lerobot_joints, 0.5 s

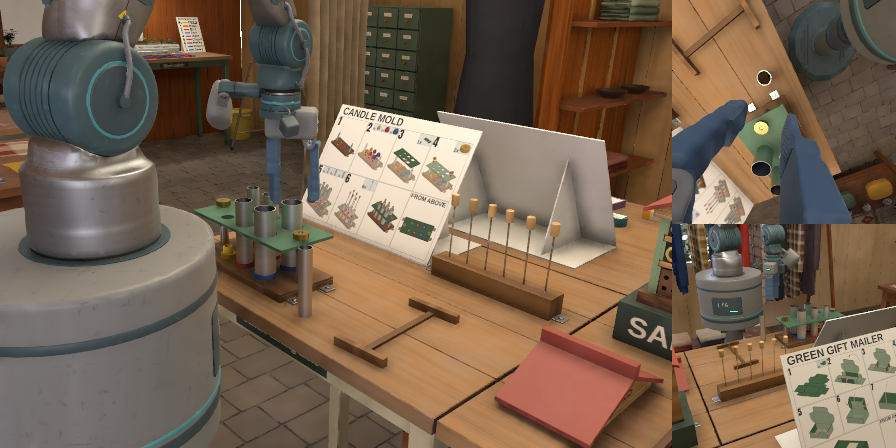R joints -39 20 135 1 25 -32, 319 233 202, -1 0 -100, -94 35 1, 46. Torso joints 283. Base. Camera 60 -791 522, 31 89 -33, 95 -32 3
{"j1.pos": -38.6, "j2.pos": 20.5, "j3.pos": 135.1, "j4.pos": 0.9, "j5.pos": 24.5, "j6.pos": -31.8, "grip.pos": 51, "t1.pos": 283.0, "forward.pos": 0.0, "left.pos": 0.0, "turn_left.pos": 0.0}

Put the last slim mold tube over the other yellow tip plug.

{"j1.pos": -31.5, "j2.pos": 26.1, "j3.pos": 138.4, "j4.pos": -0.8, "j5.pos": 15.7, "j6.pos": -37.4, "grip.pos": 51, "t1.pos": 283.0, "forward.pos": 0.0, "left.pos": 0.1, "turn_left.pos": 0.0}
